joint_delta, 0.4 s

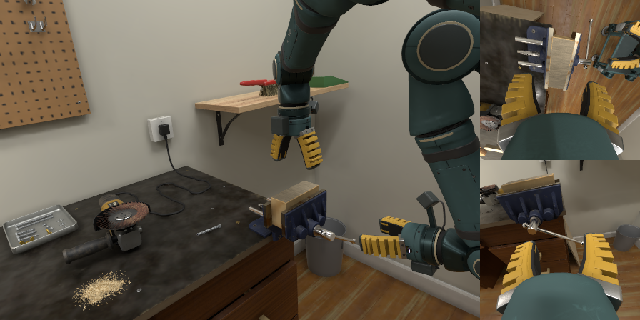R joints -24 83 -16 130 22 -102 7, 482 -78 853, 98 0 -21, 0 -100 0, 63. L joints -12 60 14 69 -35 63 -51, 644 -20 1003, 0 0 -100, -100 0 0, 67. Torso joints 160. Camera 242 464 1225, 73 -60 -32, -65 -75 -9

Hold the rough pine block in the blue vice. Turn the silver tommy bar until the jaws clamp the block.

R500500500500500499500499 L498494502496503511497499
